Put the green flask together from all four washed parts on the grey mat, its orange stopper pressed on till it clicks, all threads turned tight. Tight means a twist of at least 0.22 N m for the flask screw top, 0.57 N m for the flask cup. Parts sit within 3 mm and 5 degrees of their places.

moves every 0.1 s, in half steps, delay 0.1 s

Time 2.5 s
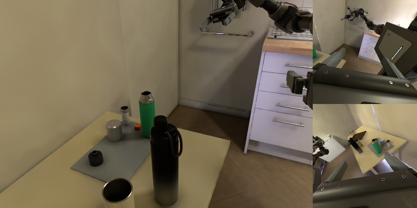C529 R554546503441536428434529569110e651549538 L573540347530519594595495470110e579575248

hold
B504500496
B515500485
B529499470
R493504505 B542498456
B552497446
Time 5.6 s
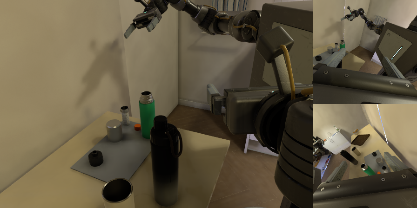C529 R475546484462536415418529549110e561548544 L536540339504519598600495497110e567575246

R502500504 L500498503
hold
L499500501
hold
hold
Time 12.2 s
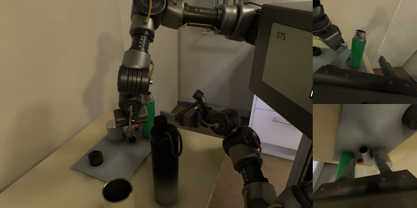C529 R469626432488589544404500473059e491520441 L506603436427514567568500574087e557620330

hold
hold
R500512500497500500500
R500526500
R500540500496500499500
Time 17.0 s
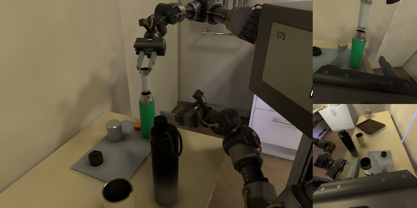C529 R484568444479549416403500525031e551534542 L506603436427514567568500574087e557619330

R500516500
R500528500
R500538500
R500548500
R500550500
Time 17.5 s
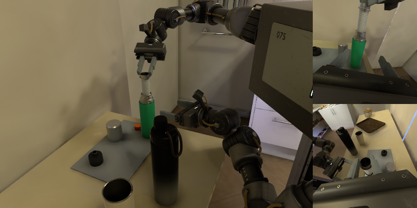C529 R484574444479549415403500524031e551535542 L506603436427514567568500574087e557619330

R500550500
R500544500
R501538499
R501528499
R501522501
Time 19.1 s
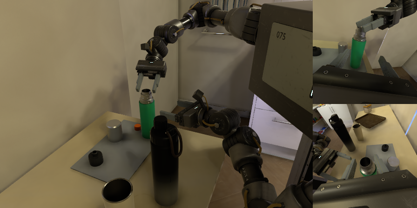C529 R484590444479549415403500525052e549538541 L506603436427514567568500574087e557619330

hold
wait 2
R499492499501502499500
R494482495503502497503
R479480481511506488500e465474484
R460484463518510478505e428456466
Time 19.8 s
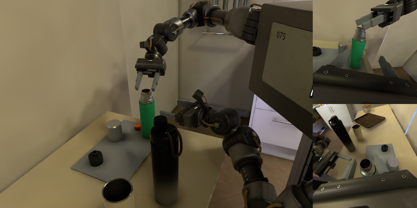C529 R483587443478551416403502526052e548538541 L506603436427514567568500574087e557619330

R437494447527518468500
R425512437535524462504
R424534435541528462500
R427552438542532463503
R431566445542536466500e387460355
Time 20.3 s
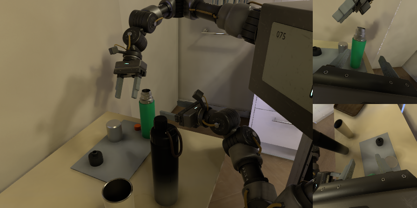C529 R466591429485578439414520547064e520524522 L506603436427514567567500574087e557619330

R434576447543538469504e397476340
R433578449543540471500e411494328
R434580450544540476503e424510311
R437576450543538480500
R443572456542536484500
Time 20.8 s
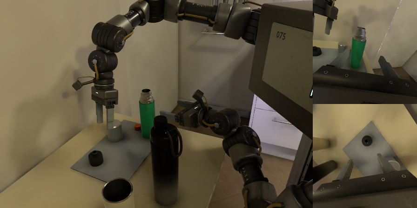C529 R448610415494597477443516580071e494519478 L506603436427514567567500574087e557619330

R456566465535530489500
R469556474525522493500
R484540488513512498500
R494526497504504501500e500534476
R500514503
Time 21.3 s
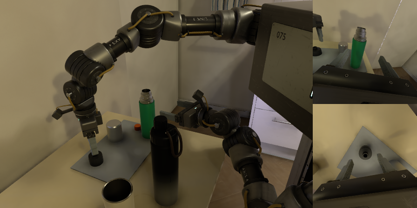C529 R439624408500600500461500592071e489532439 L506603436427514567568500574087e557619330

hold
hold
hold
R499516501
R499532501
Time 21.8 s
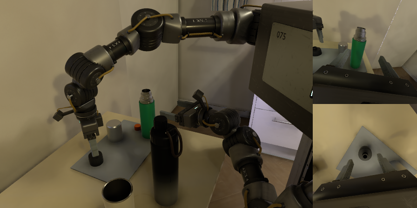C529 R439626408500600500461500592071e489534439 L506603436427514567568500574087e557619330

R500550500
R500558500
R500550500
R499530501500500500500
R500514500
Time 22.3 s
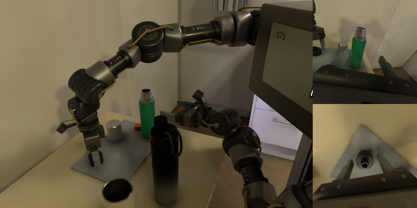C529 R439638408500600500461500592071e490543436 L506603436427514567568500574087e557619330

hold
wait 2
R500498500500500500460
R500498500500500500460
R500500500500500500460
R500500500500500500460
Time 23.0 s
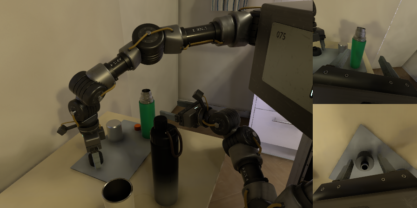C529 R439639408500600500461500592067e490545435 L506603436427514567568500574087e557619330

R500500500500500500460
R500500500500500500490
R500498500500500500490
R500490500500500500490
R501476501500496500500
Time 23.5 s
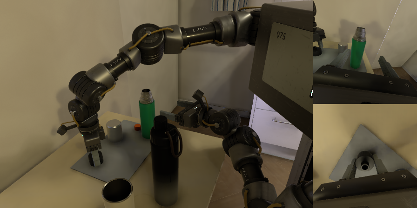C529 R439639408500600500461500592048e490545435 L506603436427514567568500574087e557619330

R510456507500484500500
R520438516500468500500
R532422530500446500500 L494500503
R545414539500426497500 L485502502
R553410543500416497500e510414583 L472502504
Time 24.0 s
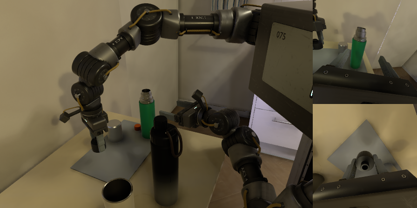C529 R444624412499600500435499576048e489531446 L505603436427514567568500574087e556619330

R554408545501412499500e517418579 L461504504
R553408546501410499500e525414570 L454508509
R553406546500408497500e534410564 L454514512
R556408546501410496500e535430565 L455520519
R556410546501410499500 L457520529
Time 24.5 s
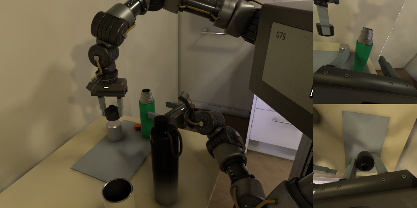C529 R458599424499600500400499504048e494508466 L494606439427514567567500574087e551616330

R557418550501410499500 L455518537
R563430553501410499500 L454512542
R572454558503412497500 L459508538
R576478565503412497500 L466506531
R567500557500428497500 L480504519
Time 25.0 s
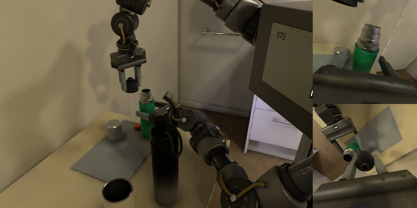C529 R475582438499600501429500430048e507492484 L482610449427514567568500574087e547611339

R551514545500446497500 L488502510
R531518526501468499500
R513516509501486499500 L497500500501500501460
R504510501 L501500499501500501460
L501500499500500500460
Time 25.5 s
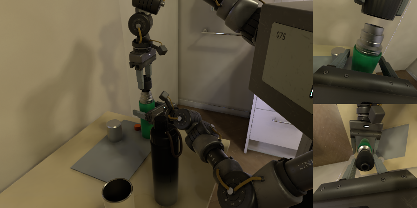C529 R484585446500600500457500410048e512493496 L480610451427513567568500574077e546610342

L501500501500500500460
L500500500500500500460
L500500500500500500490
L500500500500500500490
L500500500500500500490
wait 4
R500502500
R501504501499500501500
R501512501
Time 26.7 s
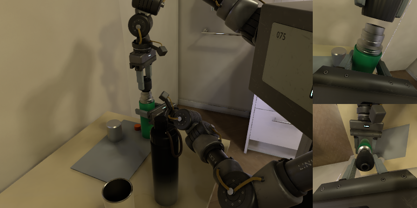C529 R484586446500600500457500410048e512493496 L480610451427513567568500574060e546610342

R501518501497500500500
R503524500
R500526500
R500524500e489524503
R500518500e490524507
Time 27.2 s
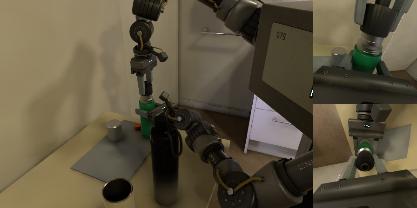C529 R485592446500600499457499410048e511497497 L480610451427513567568500574060e546610342

R500512500
R500506500
hold
hold
hold
R500504500500524500500
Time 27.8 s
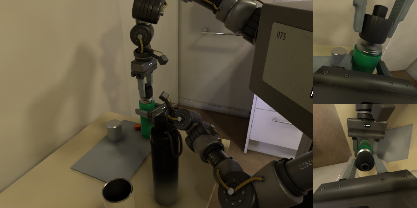C529 R485593446500600499457499410048e509500498 L480610451427513567568500574060e546610342

R500504500500552500500
R500504500500582500500
R499504501500604500500
R499504501500614500500e497506500
R499504501500618500500
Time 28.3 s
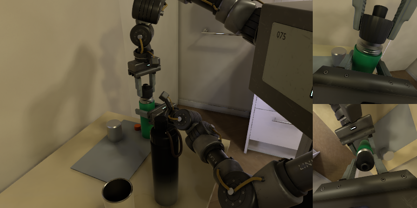C529 R485593446500600499416499445048e509501498 L480610451427513567568500574060e546610342

R500504500500618500500
R499504501500618500500e497506500
R499504501500620500500
R500504500500620500500
R500504500500618500500
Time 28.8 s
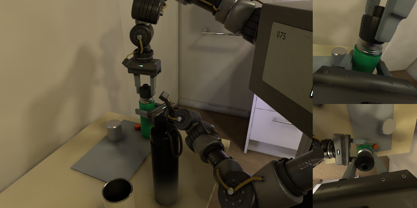C529 R485594446500600500412500548048e508503499 L480610451427513567568500574060e546610342

R499504501500616500500e499504499
R499504501500618500500
R500504500500618500500
R500504500500618500500
R500504500500618500500e497506500
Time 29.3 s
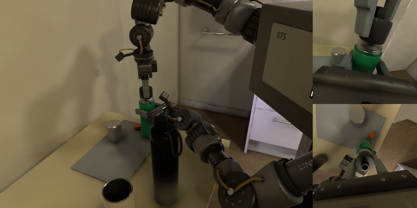C529 R484594446500600500500500600048e508505499 L480610451427513567568500574060e546610342

R501504501500618500500
R500504500500618500500e501494499
R500504500500618500500e504484496
R500504500500620500500
R500504500500618500500
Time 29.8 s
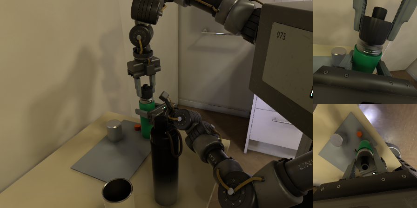C529 R485594446500600500588500547048e508504499 L480610451427513567568500574060e546610342

R500504500500618500500e499508504
R500504500500618500500
R500504500500618500500
R500502500500618500500e499506504
R500502500500614500500
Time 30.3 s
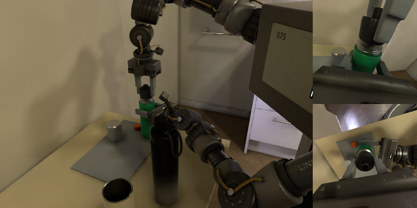C529 R485594446500600499583499444048e508506500 L480610451427513567568500574060e546610342

R500502500500596500500
R500502500500568500500e500502503
R500502500500536500500
R500502500500512500513
hold
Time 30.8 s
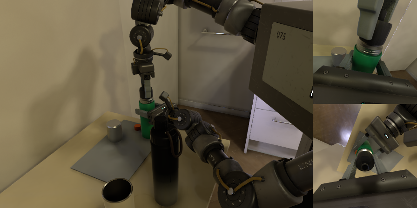C529 R485594446500600499524499403048e507507500 L480610451427513567568500574060e546610342

hold
hold
R500500500500496500500
R500500500500476500500
R500500500500450500500
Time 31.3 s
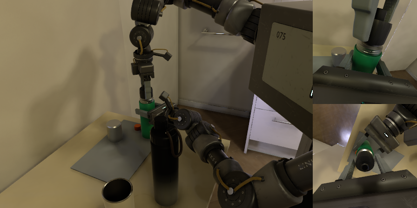C529 R485595446500600499524499403061e507507500 L480610451427513567568500574060e546610342

R501500499500420500500
R501500499500396500500e501490496
R500498500500386500500
R500498500500384500500
R501500501500382500500e501492496
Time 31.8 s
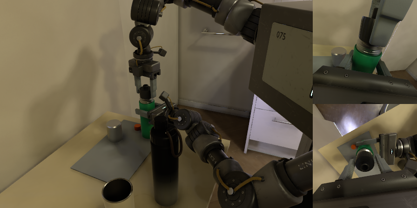C529 R485594446501600499584499446061e508506500 L480610451427513567568500574060e546610342

R500500500499382501500
R500500500499384501500
R500500500501384501500e501490496
R500500500501384501500
R500498500500384500500
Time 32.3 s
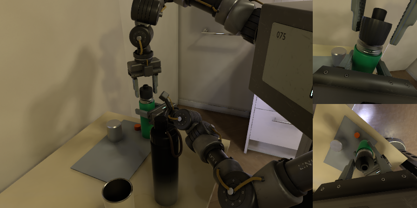C529 R485595447501600500587500549061e508504499 L480610451427514567568500574060e546610342

R500500500500384500500e501492496
R500500500500384500500
R500500500500384500500
R500500500499382501500e504490498
R500500500499382501500
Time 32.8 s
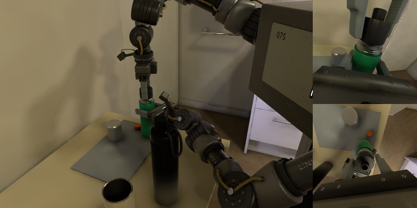C529 R485595446501600500499500600061e508503498 L480610451427513567568500574060e546610342

R500498500500384500500
R500500500500384500500
R500500500500384500500e503492497
R500500500500382500500
R500498500499384501500
